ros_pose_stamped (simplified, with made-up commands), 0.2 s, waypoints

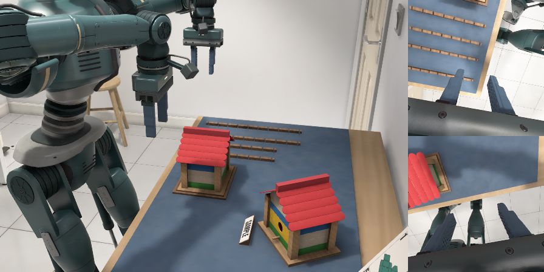R 355 -147 1096, -1 0 -100, 17 -98 0, 70. L 279 282 1081, 2 -9 -100, -99 -16 0, 40. Base. Camera 813 -945 1513, -36 82 -44, 92 39 -1
right_pose: {position: {x: 0.3552, y: -0.1468, z: 1.0962}, orientation: {x: -0.996, y: -0.088, z: 0.004, w: 0.001}}
right_gripper: {position: 0.0700}
left_pose: {position: {x: 0.2787, y: 0.2817, z: 1.0815}, orientation: {x: 0.762, y: -0.647, z: 0.035, w: 0.028}}
left_gripper: {position: 0.0402}
base: {forward: 0.0000, left: 0.0000, turn_left: 0.000}

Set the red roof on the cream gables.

finished: true
